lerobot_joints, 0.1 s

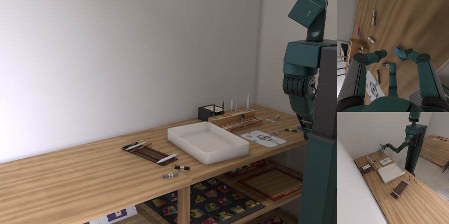R joints 80 33 74 83 -75 107, 381 -490 64, 73 -8 -67, -67 6 -74, 32, tips 0 -24 152, 21 12 153, -21 12 153. Torso joints 560. Base. Camera -879 1284 747, 79 -54 -30, -56 -83 0
{"j1.pos": 79.8, "j2.pos": 32.6, "j3.pos": 74.0, "j4.pos": 83.0, "j5.pos": -75.3, "j6.pos": 107.1, "grip.pos": 22, "thumb_x.pos": 0.0, "thumb_y.pos": -24.4, "thumb_z.pos": 152.3, "index_x.pos": 21.0, "index_y.pos": 12.1, "index_z.pos": 152.6, "middle_x.pos": -21.0, "middle_y.pos": 12.1, "middle_z.pos": 152.7, "t1.pos": 560.3, "forward.pos": 0.0, "left.pos": 0.0, "turn_left.pos": 0.0}

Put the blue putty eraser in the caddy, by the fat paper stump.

{"j1.pos": 79.7, "j2.pos": 32.0, "j3.pos": 71.9, "j4.pos": 83.9, "j5.pos": -74.5, "j6.pos": 104.9, "grip.pos": 22, "thumb_x.pos": 0.0, "thumb_y.pos": -24.5, "thumb_z.pos": 152.3, "index_x.pos": 21.3, "index_y.pos": 12.0, "index_z.pos": 152.3, "middle_x.pos": -21.3, "middle_y.pos": 12.0, "middle_z.pos": 152.4, "t1.pos": 560.3, "forward.pos": 0.0, "left.pos": 0.0, "turn_left.pos": 0.0}
